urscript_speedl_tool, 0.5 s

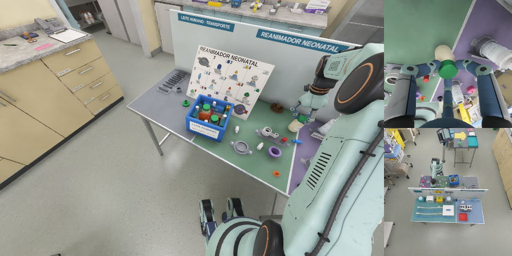R 551 492 405, 19 97 -16, 72 -25 -65, 33, tips 0 -25 146, 21 12 146, -22 13 146. Base. Head -3 55. Camera 593, 0 82 57, 100 0 0

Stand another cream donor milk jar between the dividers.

speedl(in_tool([-0.050, -0.017, -0.233, 0.03, 0.06, -0.32]), a=5)
rq_move(222)
set_thumb([0.000, 0.000, 0.000])
set_index([0.000, 0.000, 0.000])
set_middle([0.000, 0.000, 0.000])
set_base([0.000, 0.000, 0.000])
set_head([0.00, 0.00])
